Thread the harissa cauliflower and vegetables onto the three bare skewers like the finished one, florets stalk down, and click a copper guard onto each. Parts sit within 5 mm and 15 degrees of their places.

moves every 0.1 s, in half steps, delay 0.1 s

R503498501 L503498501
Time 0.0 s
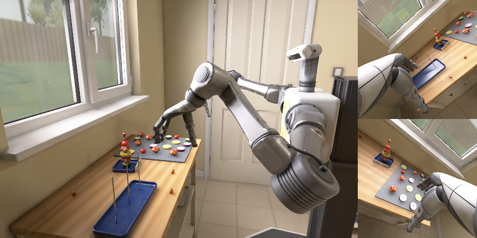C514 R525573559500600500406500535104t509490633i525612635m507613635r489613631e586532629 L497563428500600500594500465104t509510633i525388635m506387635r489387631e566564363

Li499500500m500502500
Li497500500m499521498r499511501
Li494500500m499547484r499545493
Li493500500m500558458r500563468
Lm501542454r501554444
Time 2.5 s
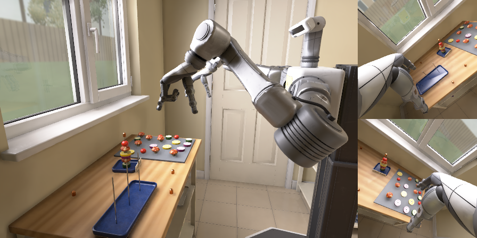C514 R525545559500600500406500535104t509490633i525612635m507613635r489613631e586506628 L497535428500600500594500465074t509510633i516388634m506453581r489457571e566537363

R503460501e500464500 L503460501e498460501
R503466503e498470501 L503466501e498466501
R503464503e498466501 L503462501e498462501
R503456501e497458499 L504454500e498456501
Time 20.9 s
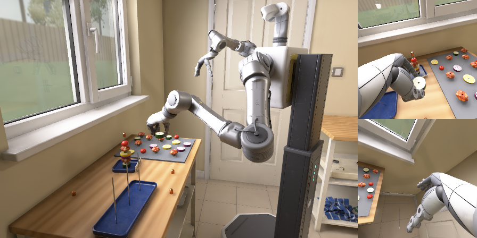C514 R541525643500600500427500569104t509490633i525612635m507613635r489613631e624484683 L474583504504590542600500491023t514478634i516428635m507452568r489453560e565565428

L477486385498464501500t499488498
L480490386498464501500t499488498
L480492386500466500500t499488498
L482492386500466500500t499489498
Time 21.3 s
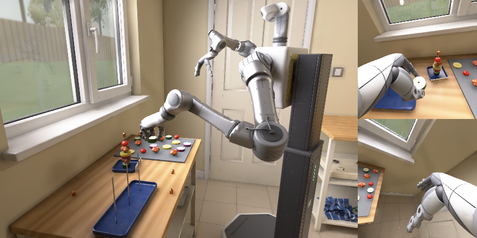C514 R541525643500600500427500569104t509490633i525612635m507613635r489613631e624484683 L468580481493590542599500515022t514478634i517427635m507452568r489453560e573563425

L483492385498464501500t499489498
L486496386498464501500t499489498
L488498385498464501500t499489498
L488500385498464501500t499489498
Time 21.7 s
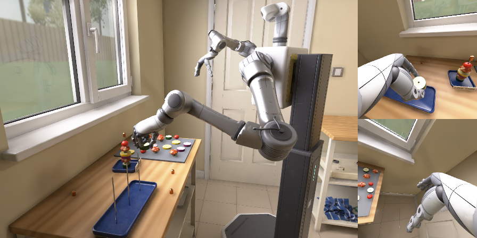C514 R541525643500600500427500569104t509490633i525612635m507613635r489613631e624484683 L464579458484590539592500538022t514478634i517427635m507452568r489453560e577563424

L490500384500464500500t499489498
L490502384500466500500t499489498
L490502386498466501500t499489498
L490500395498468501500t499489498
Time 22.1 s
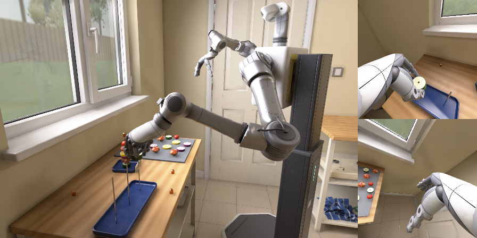C514 R541525643500600500427500569104t509490633i525612635m507613635r489613631e624484683 L460579435475590535581499559022t514478634i517427635m507452568r489453560e579562424

L491500406498470501500t499489498
L495500430497478499500t499489498
L497500455497486499500t499489498
L501498478498492501500t499489498
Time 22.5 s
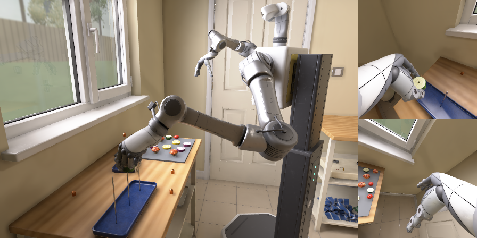C514 R540525643500600500427500569104t509490633i525612635m507613635r489613631e624484683 L458580416469590529568500574022t514478634i517427635m507452568r489453560e576562424

Lt499489498
Lt499489498
Lt499489498
Lt499489498
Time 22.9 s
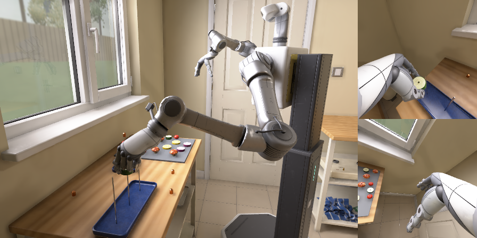C514 R541525643500600500427500569104t509490633i525612635m507613635r489613631e624484683 L458580413468591527565500576022t514478634i517427635m507452568r489453560e576562424

Lt499488498
Lt499488498
Lt499489498
Lt499489498
Lt499489498
Lt499489498
Lt499489498
Lt499489498
Lt499489498
Lt499489498
Lt499489498
L498498501t499489498
L489498500t499489498
L476498500t499489498
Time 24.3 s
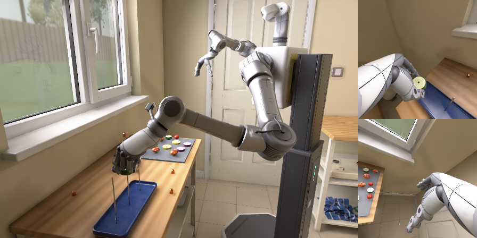C514 R541525643500600500427500569104t509490633i525612635m507613635r489613631e624484683 L457580413468591527565500576022t514478634i517427635m507452568r489453560e575562424

L463498497t498488498
L459502496t498488498
L462502497t498489498e462490499
L475504498t498489498e473494499
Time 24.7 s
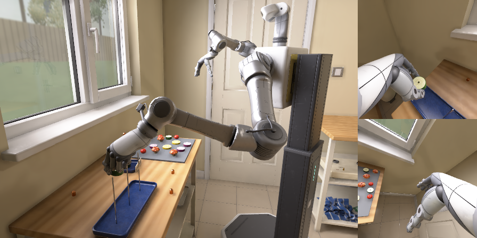C514 R540525643500600500427500569104t509490633i525612635m507613635r489613631e624484683 L449580413468591528565500576022t514478634i517427635m507452568r489453560e569562424

L490504498t498489498
L500510500t498489498
L503514501t498489498
L503528501t498489498
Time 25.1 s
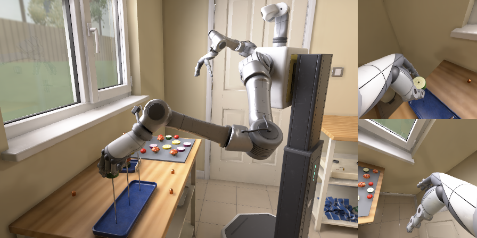C514 R541525643500600500427500569104t509490633i525612635m507613635r489613631e624484683 L446582412468591527565500576022t514478634i517427635m507452568r489453560e565561424

L503546501t498489498
L502566499t498489498
L502586499t498489498
L504602500t498488498
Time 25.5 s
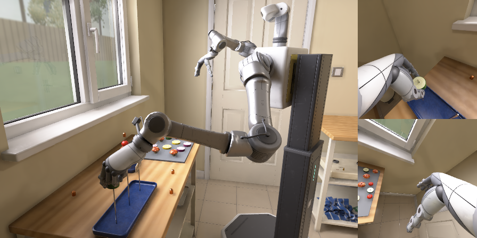C514 R541525643500600500428500569104t509490633i525612635m507613635r489613631e624484683 L446593412468591527565500576022t514478634i517427635m507452568r489453560e566566427

L504610500t498488498
L503604501t498489498
L503590501t498489498
L503568501t498489498e495520522
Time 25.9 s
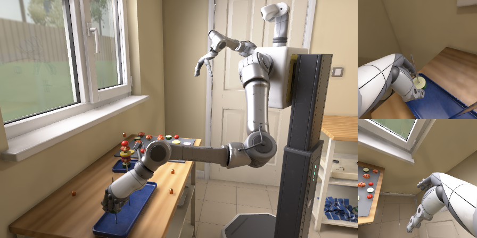C514 R540525643500600500427500569104t509490633i525612635m507613635r489613631e624484683 L446615413468591528565500576022t514478634i517427635m507452568r489453560e567574435

L503548501t498489498
L503532501t498489498
L504518498t498489498
L502508499t498489498
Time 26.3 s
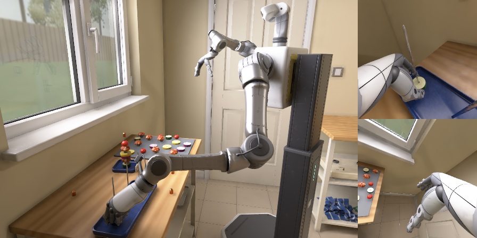C514 R541525643500600500427500569104t509490633i525612635m507613635r489613631e624484683 L446625413468591527565500576022t514478634i517427635m507452568r489453560e566578438

Lt498488498
Lt498488498
Lt498489498
Lt498489498
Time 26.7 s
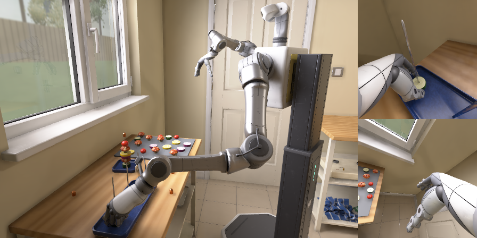C514 R541525643500600500428500569104t509490633i525612635m507613635r489613631e624484683 L446626412468591527565500576022t514478634i517427635m507452568r489453560e566578439

Lt499494499i500506499
L503500501t500499500i500500501
L503498501t500501500i500499500
L503496501
L502486499t500501500i501500499
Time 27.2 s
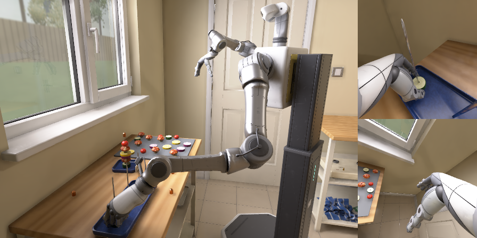C514 R541525643500600500427500569104t509490633i525612635m507613635r489613631e624484683 L446626413468591527565500576024t514479634i517425636m507452568r489453560e566578439

L504476498t500501500i500499500
L504454498t499505500i500495500m500500501
L504428500t499507500i500490500m500501506r500502505
L503404501t499508500i500488500r500501505
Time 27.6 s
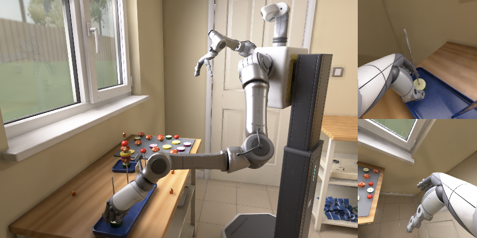C514 R540525643500600500427500569104t509490633i525612635m507613635r489613631e624484683 L446622412468591527565501576027t513481634i517423636m507452568r489453560e567577438

L503390501t499504500i499492500m500500507r500501506
L502384499t500501500i499496500m500500506r500501505
L502382499m500500506r500501505
L501388513502502499500r500502504e490450463
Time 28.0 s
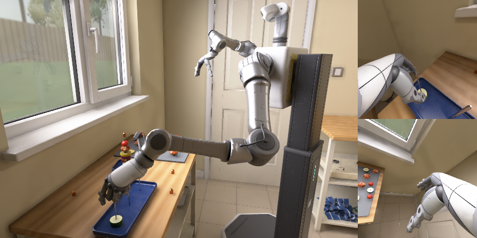C514 R541525643500600500427500569104t509490633i525612635m507613635r489613631e624484683 L446601412467591527565501576039t512488634i516412636m507453576r489455567e567570431

L499398536502506499500
L496418563500510500500
L492444589500512500500
L491464607500512500500
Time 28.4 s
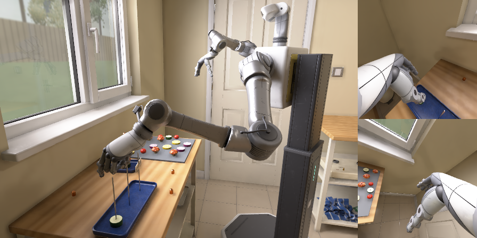C514 R541525643500600500428500569104t509490633i525612635m507613635r489613631e624484683 L446581419468591528567500574039t512487634i516412636m507453580r489457571e565562425

L491474612500512500500
L492476613502514499500e465502509
L491478612502516499500e462498508
L491478612502516499500
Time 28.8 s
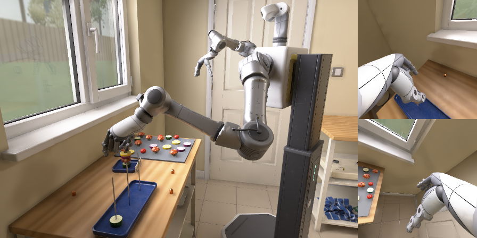C514 R540525643500600500428500569104t509490633i525612635m507613635r489613631e624484683 L444575441471591531573501568039t512487634i516412636m507453580r489457571e559563427

L491478612500516500500
L492482613500516500500
L492486613502516499500
L490490614502516499500
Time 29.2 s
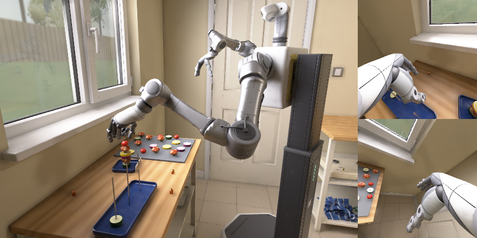C514 R541525643500600500427500569104t509490633i525612635m507613635r489613631e624484683 L442571464475591533580501560039t512487634i516412636m507453580r489457571e550564431

L490494614502516499500e443502530
L492500613501514502500e444502532
L492502613501514502500
L492508613502516499500
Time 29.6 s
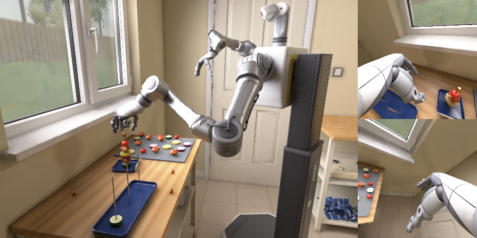C514 R540525643500600500427500569104t509490633i525612635m507613635r489613631e624484683 L440571488478591536586500551039t512487634i516412636m507453580r489457571e539564437

L492512613502516499500
L493518611500516500500
L493522611501514502500
L492526609503514501500
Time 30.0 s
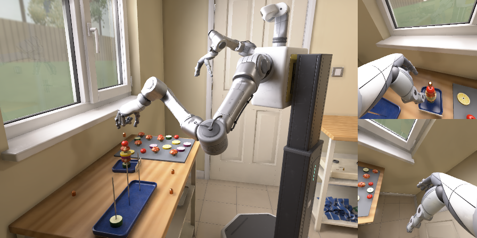C514 R540525643500600500428500569104t509490633i525612635m507613635r489613631e624484683 L438574511483591538591500542039t512487634i516412636m507453580r489457571e528567446

L492530609502514499500
L492532609500514500500e461516566
L492536609501514502500e464516567
L493538606503514501500
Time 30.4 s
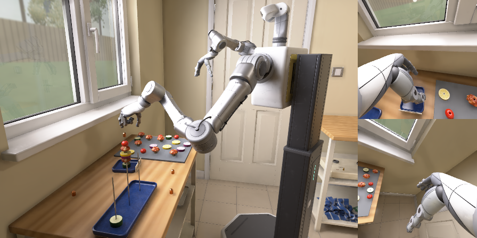C514 R541525643500600500428500569104t509490633i525612635m507613635r489613631e624484683 L436580534486591539594500533039t512487634i516412636m507453580r489457571e520570460

L492542604502514499500
L492542604500514500500
L494546604501512502500
L493546602503512501500
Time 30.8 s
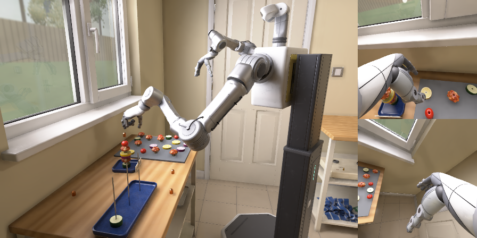C514 R540525643500600500428500569104t509490633i525612635m507613635r489613631e624484683 L434589556491591540597500523039t512487634i516412636m507453580r489457571e515574474

L491546603503514501500
L491544603501514502500e482504578
L492544604501514502500
L493544602500514500500
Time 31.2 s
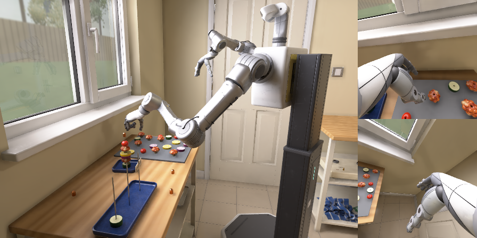C514 R541525643500600500428500569104t509490633i525612635m507613635r489613631e624484683 L432599577494591541599500514039t512487634i516412636m507453580r489457571e512577490

L493546602502514499500
L491544598503512501500
L493542591501512502500
L495532572501510502500
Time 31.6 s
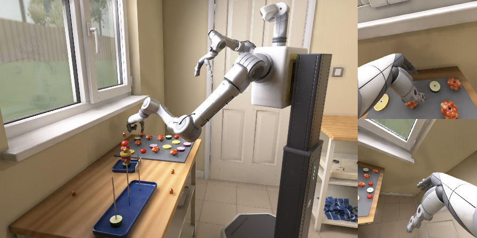C514 R541525643500600500428500569104t509490633i525612635m507613635r489613631e624484683 L431608598499591542600500504039t512487634i516412636m507453580r489457571e509577507

L498522549
L501512526503502501500
L501504508
hold
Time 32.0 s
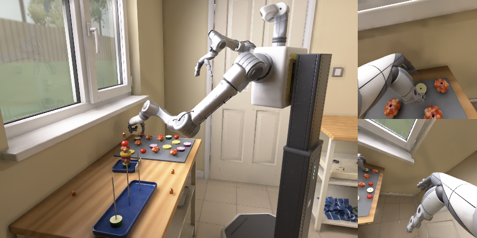C514 R541525643500600500427500569104t509490633i525612635m507613635r489613631e624484683 L430614610500591542600500499039t512487634i516412636m507453580r489457571e509576517

L501498497500500500500
hold
hold
hold
L502514499t500499500i500503500
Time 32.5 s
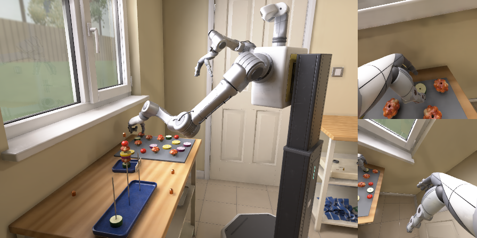C514 R541525643500600500428500569104t509490633i525612635m507613635r489613631e624484683 L430614610500591542600500499039t512487634i516412636m507453580r489457571e509576517

L501532497t500497500i500505500
L501544497i500505500e504504509
L501542497i500505500
L502534499t500498500i500505500
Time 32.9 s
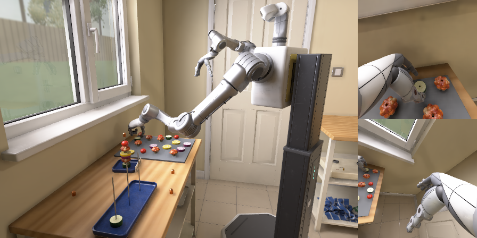C514 R541525643500600500427500569104t509490633i525612635m507613635r489613631e624484683 L430620610501591542600500499035t513485634i516416636m507453580r489457571e510577518

L504524498t500498500i500505500
L504512498t501497500i500505500
Lt501496500i500505500
Lt501496500i500506500
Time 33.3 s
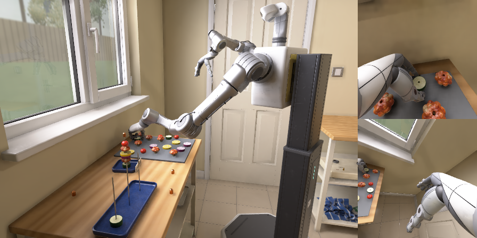C514 R541525643500600500427500569104t509490633i525612635m507613635r489613631e624484683 L430625610500591542600500499029t513483634i516421636m507453580r489457571e511578519

Lt501496500i500506500
Lt501495500i500506500
Lt500499500i500502500
Lt500495499i500505498m500500499r500500499
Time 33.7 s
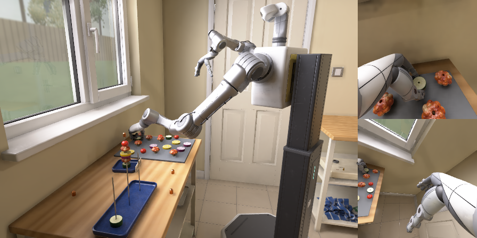C514 R541525643500600500427500569104t509490633i525612635m507613635r489613631e624484683 L430625610500591542600500499023t514479634i516427636m507453580r489457571e511578519

L502496499t501490498i501510497m500500497r500500497
L502484499t501488498i502512497
L503468497t501488498m500500497r500500497
L506444484500498500500t501488498m500500497r500500497
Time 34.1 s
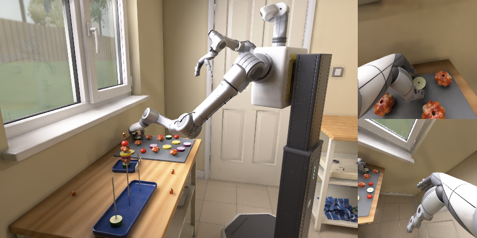C514 R541525643500600500427500569104t509490633i525612635m507613635r489613631e624484683 L430624610500591542600500499021t514478634i517429635m507453577r489457568e511578518

L512428468500496500500t501487498i501511497m500500497r500500497
L521426440500492500500t501488498m500500497r500499497
L530438414500490500500t501488498m500500497r500499497e504506421
L535450397499488498500t501488498m500500497r500499497e512508409
